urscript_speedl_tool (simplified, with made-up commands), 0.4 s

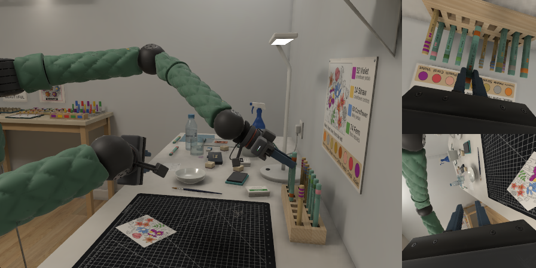R -143 252 780, 16 34 93, -5 94 -34, 28. L 259 281 865, 85 50 -14, 17 0 99, 15. Base. Camera 457, 0 22 97, 100 0 0

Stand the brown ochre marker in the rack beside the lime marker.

right: speedl(in_tool([0.000, 0.001, 0.000, 0.00, 0.00, 0.00]), a=5)
right: rq_move(189)
left: speedl(in_tool([-0.007, -0.001, 0.021, 0.00, 0.00, 0.00]), a=5)
left: rq_move(255)
set_base([0.000, 0.000, -0.002])
